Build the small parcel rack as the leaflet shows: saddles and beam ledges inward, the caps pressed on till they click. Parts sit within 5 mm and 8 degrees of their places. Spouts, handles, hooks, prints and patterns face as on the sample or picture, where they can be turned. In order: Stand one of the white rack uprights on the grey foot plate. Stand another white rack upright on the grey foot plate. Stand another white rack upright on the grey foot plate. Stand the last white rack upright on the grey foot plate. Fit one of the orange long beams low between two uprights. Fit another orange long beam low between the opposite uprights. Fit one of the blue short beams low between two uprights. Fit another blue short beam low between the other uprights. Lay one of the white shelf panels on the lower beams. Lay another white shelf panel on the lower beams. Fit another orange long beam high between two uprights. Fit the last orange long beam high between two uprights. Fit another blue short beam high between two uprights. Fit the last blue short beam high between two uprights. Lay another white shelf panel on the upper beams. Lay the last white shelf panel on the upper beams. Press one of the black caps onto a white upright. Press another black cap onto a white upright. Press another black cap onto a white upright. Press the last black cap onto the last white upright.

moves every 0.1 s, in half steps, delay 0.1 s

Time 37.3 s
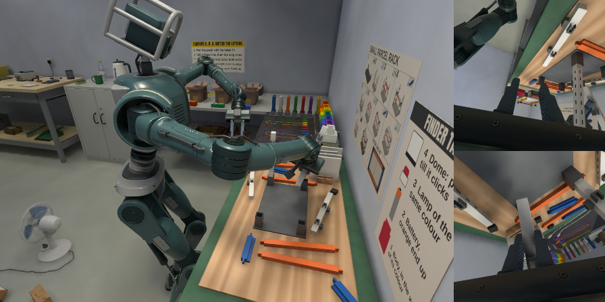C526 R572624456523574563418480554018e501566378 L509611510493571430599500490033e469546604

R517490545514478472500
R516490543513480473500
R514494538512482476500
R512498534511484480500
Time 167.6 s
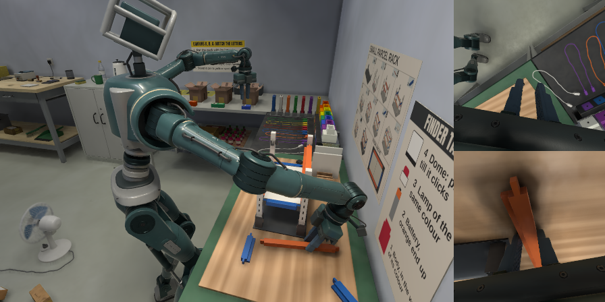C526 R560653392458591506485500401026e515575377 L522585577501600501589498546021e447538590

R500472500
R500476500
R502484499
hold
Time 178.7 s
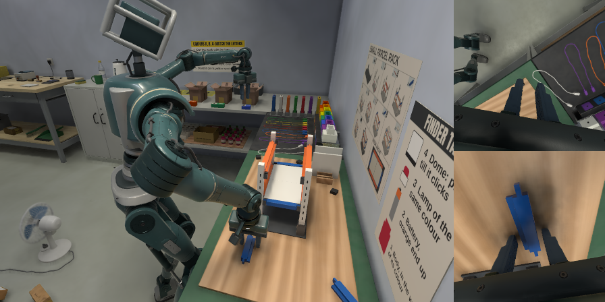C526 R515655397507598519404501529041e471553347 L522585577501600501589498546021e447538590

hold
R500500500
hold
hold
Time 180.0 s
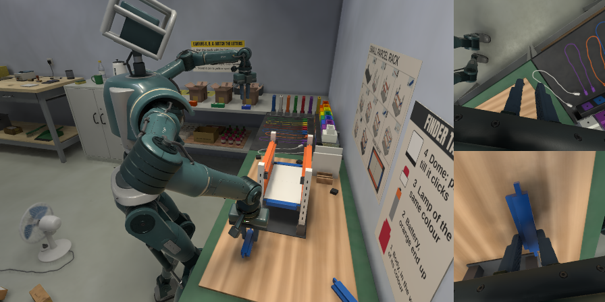C526 R515648397507598519404501529026e466551346 L522585577501600501589498546021e447538590

hold
hold
hold
R499486498498494501500e488500496
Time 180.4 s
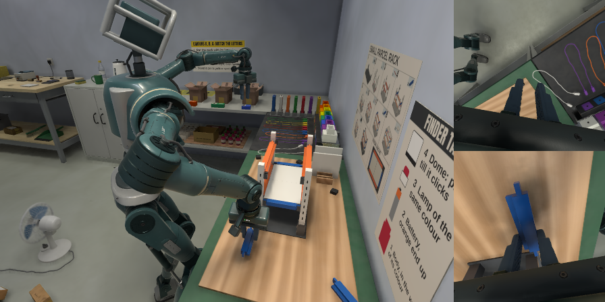C526 R515648397507598520404501529026e466551346 L522585577501600501589498546021e447538590

R498470494498488501500e480498498
R498446490500480500500e464488496
R497426488500472500500e455486497
R496412486500466500500e451488497
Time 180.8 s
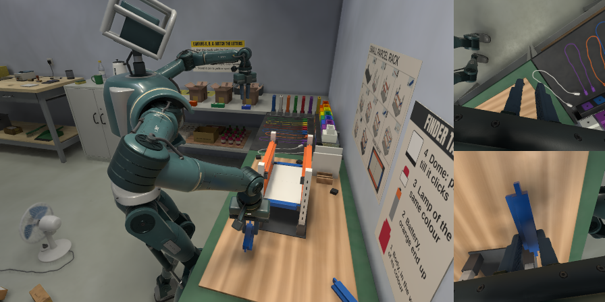C526 R515637395504598520401501515026e459549346 L522585577501600501589498546021e447538590

R494408485500464500500e460492502
R496406484500464500500e468492502
R496406484498464501500e477500501
R496406484498464501500e485504500
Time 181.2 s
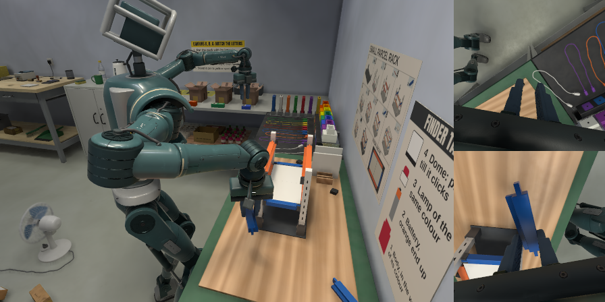C526 R514616392498598520401501487026e451548346 L522585577501600501589498546021e447538590

R496406484501464502500
R498406486501464502500
R500410489500464500500
R509424505498464501500
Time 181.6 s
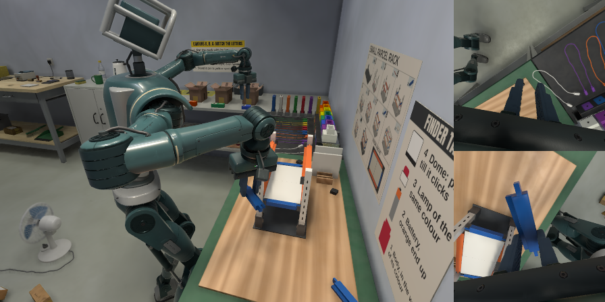C526 R513597389493598519407501464026e450548346 L522585577501600501589498546021e447538590

R521442524498464501500
R538466549500464500500
R550488568500464500500
R557496580500464500500
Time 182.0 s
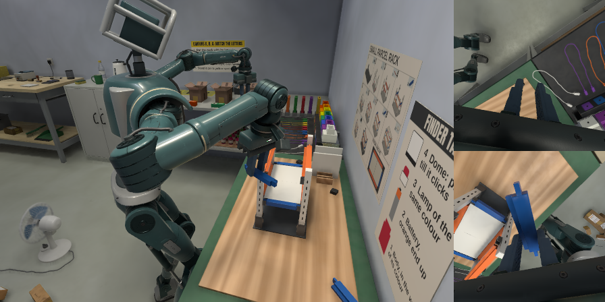C526 R520586399488598516423501436026e470551347 L522585577501600501589498546021e447538590

R558498582500464500500
R558498582500464500500
R555500581502466499500
R551506576502466499500
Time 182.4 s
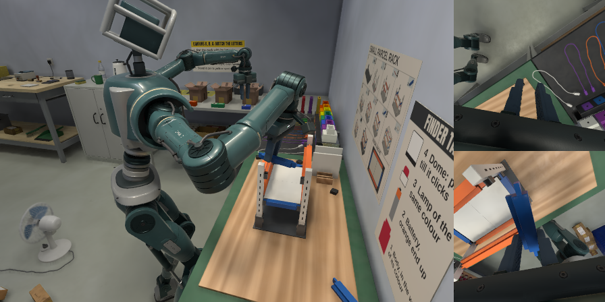C526 R532586415483598512440500420026e491557354 L522585577501600501589498546021e447538590

R544518564500468500500
R531536539499476498500
R515548515501484497500
R504544498502490499500
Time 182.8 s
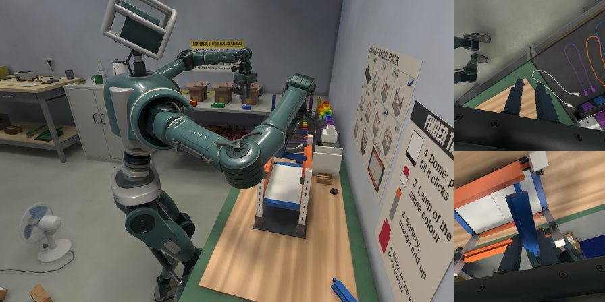C526 R540593426482598509460500408026e507564366 L522585577501600501589498546021e447538590

R498532490
R496518491
R497508493
hold
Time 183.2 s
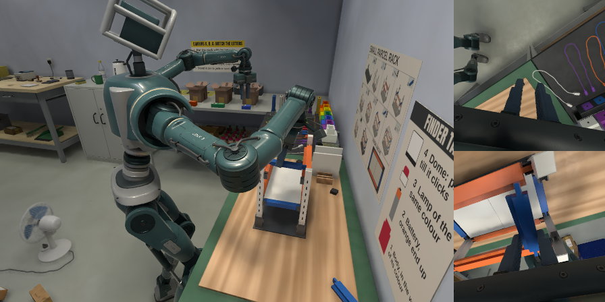C526 R540598424481598509461501408026e505564364 L522585577501600501589498546021e447538590

R499502498
R500500500
hold
hold
hold
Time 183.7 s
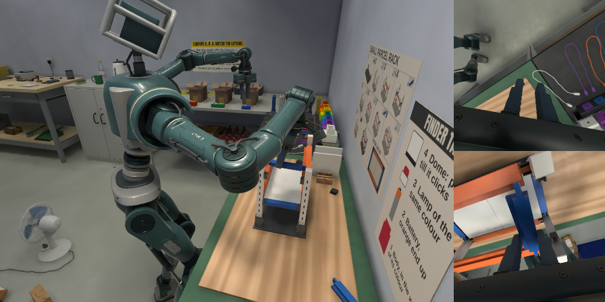C526 R540598424481598509461501408026e505564364 L522585577501600501589498546021e447538590

R497500497
R494500496
R492502490501500502500
R490504487499500503500
R491504484
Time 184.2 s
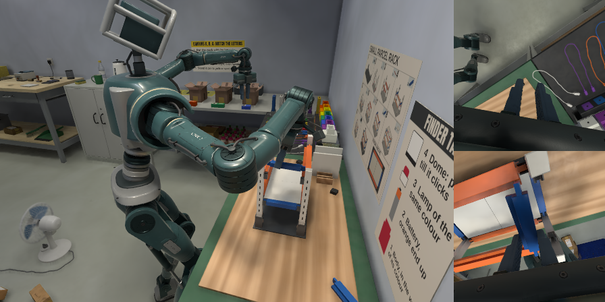C526 R539598423481598509461501408026e503564363 L522585577501600501589498546021e447538590

R494502485500502500500
R496502486
R499500487
R499500487498498501500
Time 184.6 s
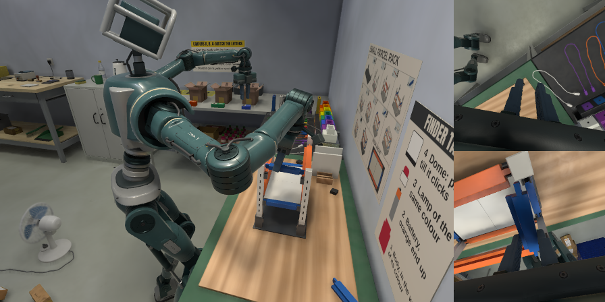C526 R537599419481598509460500408026e500562360 L522585577501600501589498546021e447538590

R499500487498494501500
R497500488500490500500
R495502489500488500500
R496504491500490500500
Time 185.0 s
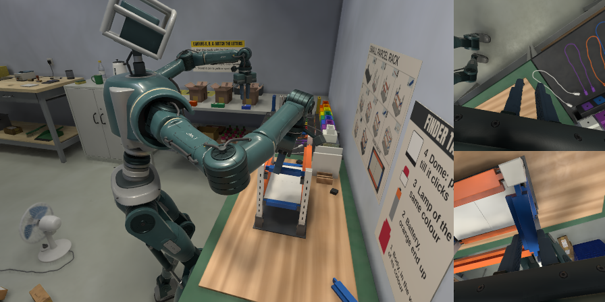C526 R537599417480598507464500407026e499562359 L522585577501600501589498546021e447538590

R498508494500494500500
R499510498500496500500
R500512500
R500514500
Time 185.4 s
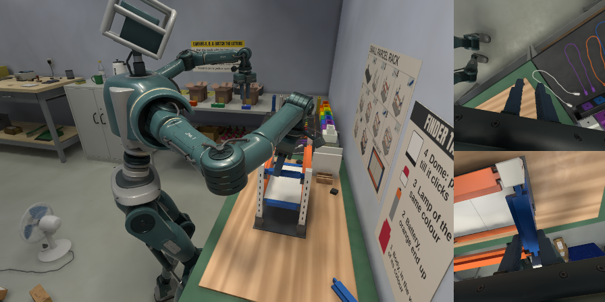C526 R536601416479598506470500405026e498562359 L522585577501600501589498546021e447538590

R498514501
R498510501
R500506500
hold
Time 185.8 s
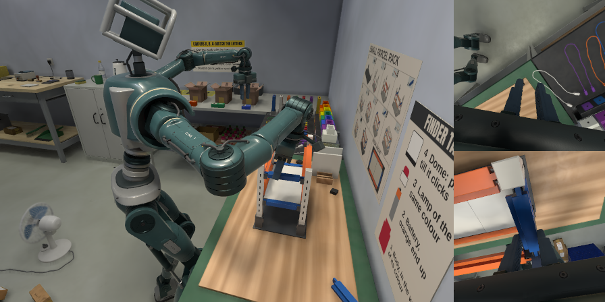C526 R536604416479598506470500405026e498562358 L522585577501600501589498546021e447538590

hold
hold
R500500500500500500515
hold
hold
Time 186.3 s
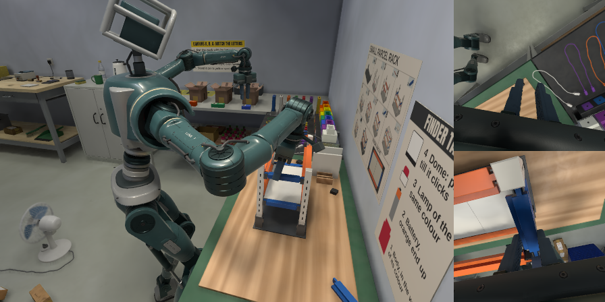C526 R536604416479598506470500405031e498562358 L522585577501600501589498546021e447538590

hold
hold
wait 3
R500492500
R500482500
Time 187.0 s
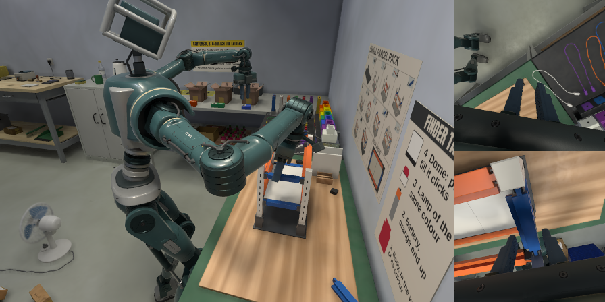C526 R536604416479598506470500405041e498562358 L522585577501600501589498546021e447538590

R502466495500502500500
R505452485499506498500
R511448465498512496500
R519456447497518497500
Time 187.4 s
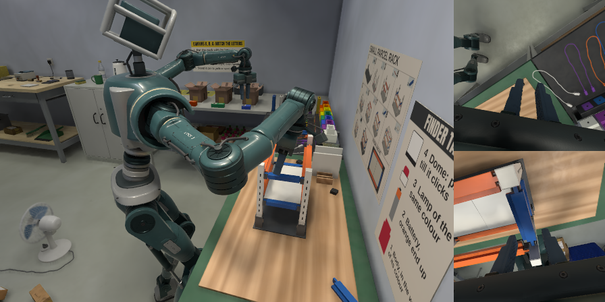C526 R537594412481598507465500406041e497560358 L522585577501600501589498546021e447538590

R527492435494526496500
R535528429493532494500
R538554426495534493500
R538568426495536493500
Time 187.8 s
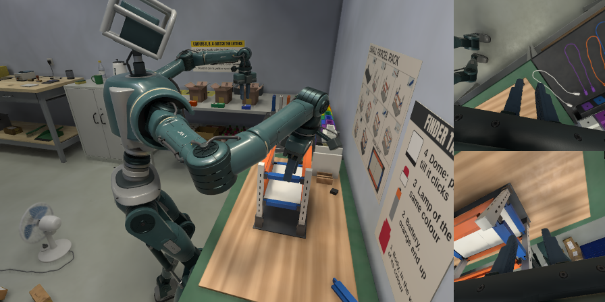C526 R544598396486599507445498416041e490558354 L522585577501600501589498546021e447538590

R538572426493536494500
R541572427492536492500
R541574427492536492500
R538572426492538492500
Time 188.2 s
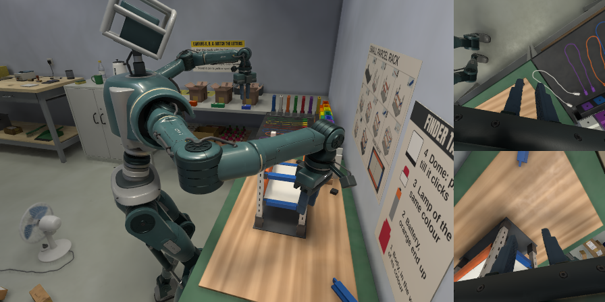C526 R553614380493600504424497435041e487556352 L522585577501600501589498546021e447538590

R539572427492536492500
R541572427494536492500
R542570429495532493500
R545572431496528495500
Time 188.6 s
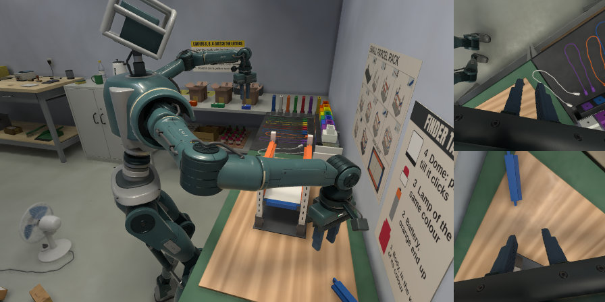C526 R560627365498600501411499455041e488558353 L522585577501600501589498546021e447538590

R549570441497518497500
R549562451497508497500e548540532
R537550469e538530530
R524536486e532522524
